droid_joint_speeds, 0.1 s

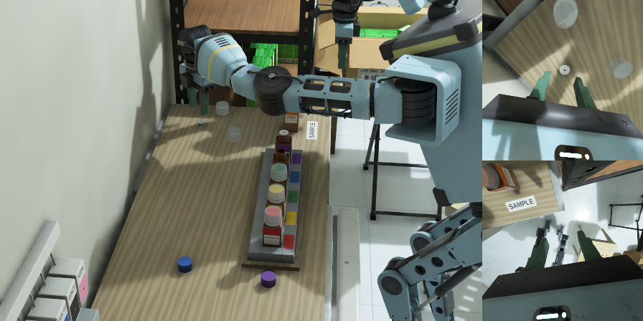R joints 139 15 -91 106 -69 89 -119, 398 -4 180, -1 0 -100, 50 -86 0, 56. L joints 112 24 -68 44 71 -99 -89, 682 305 73, 0 1 -100, -96 27 0, 46. Torso joints 386. Base. Camera -514 1706 1102, 50 -67 -55, -80 -59 -1

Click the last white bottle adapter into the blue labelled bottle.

[0.00, -0.01, 0.00, -0.01, 0.00, 0.00, 0.00, 0.49, -0.17, 0.08, 0.02, 0.21, -0.02, 0.08, 0.12, 0.58, 0.000, 0.000, 0.000, 0.00]
